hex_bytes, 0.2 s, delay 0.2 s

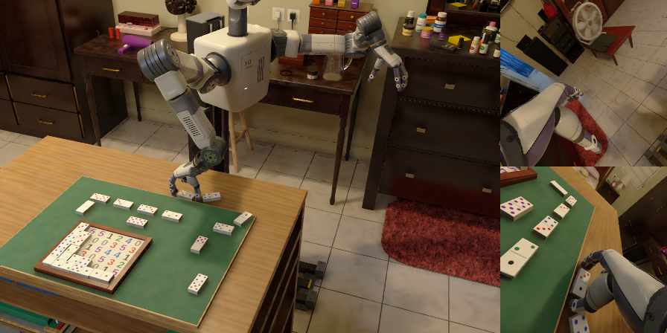R -202 976 1312, -1 100 1, -91 -1 42, 74, tips 15 2 124, 24 91 126, 7 91 125, -10 40 66, -21 39 60. L 507 704 1638, 0 100 0, -80 0 60, 96, tips 15 12 123, 21 -106 124, 4 -106 125, -13 -107 122, -28 -104 102. Base. Camera 1814, 1 55 84, 100 -2 0

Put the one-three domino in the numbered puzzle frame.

8008008008008008005917FF8268008007E78008007DF800800800800800800800800800800800800800000800800800800800800800800800800800800800800800800800800
